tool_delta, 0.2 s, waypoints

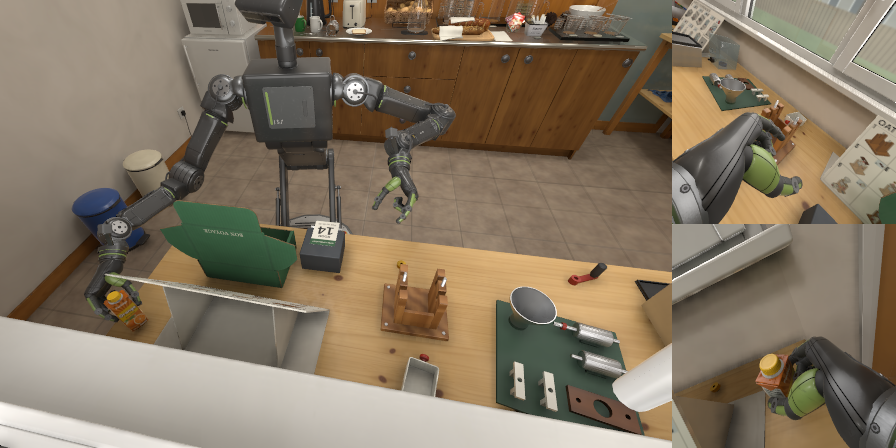R -543 675 376, 67 52 -53, -62 0 -79, 28, tips 14 14 125, 16 69 126, 6 44 70, -10 40 62, -21 39 56. L 129 554 592, -60 50 -63, -72 0 69, 41, tips 15 -8 124, 15 -86 126, 6 -43 74, -10 -40 66, -21 -39 59. Base. Camera 756, -1 71 70, 100 2 0

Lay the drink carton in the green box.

R523491472501495496485t502517498i502484496m500500497r500500497l500501498 L500500499500500500499t500500500i500500500m500500499r500500500l500500500 B500500500
